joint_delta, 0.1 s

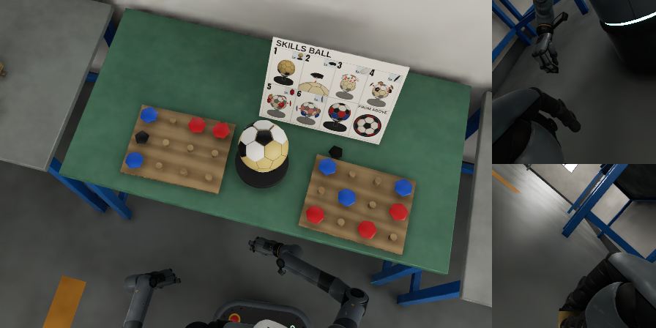R joints 38 32 -76 85 90 -13 -48, 472 75 71, 10 36 -93, 22 90 37, 0, tips 17 39 124, 24 54 125, 6 54 124, -14 43 56. L joints -52 60 20 121 99 -56 -74, 260 422 173, 0 1 -100, -49 87 1, 40, tips 17 -7 124, 27 -84 125, 6 -44 75, -13 -40 66. Torso joints 50. Base. Camera 103 66 2334, 32 4 -95, 13 -99 0

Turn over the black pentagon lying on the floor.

R480477532462566473410500t501511496i500494498m500496498r500500500 L500500500500500500500501t500500500i500500500m500500500r500500500 B500500500
